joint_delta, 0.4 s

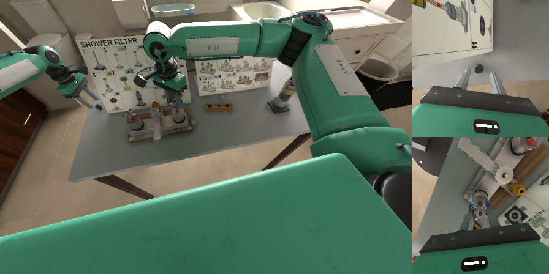R joints 97 18 -91 99 -84 90 -53, 536 6 144, 0 -1 -100, 72 70 0, 30. L joints 93 43 -102 61 105 -81 90, 730 394 55, -3 -14 -99, -97 26 -1, 46. Torso joints 597. Base. Camera 124 -15 524, 52 -13 -85, -24 -97 0

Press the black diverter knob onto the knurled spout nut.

R500500500500500500500470 L498500501499499503499500 B500500500
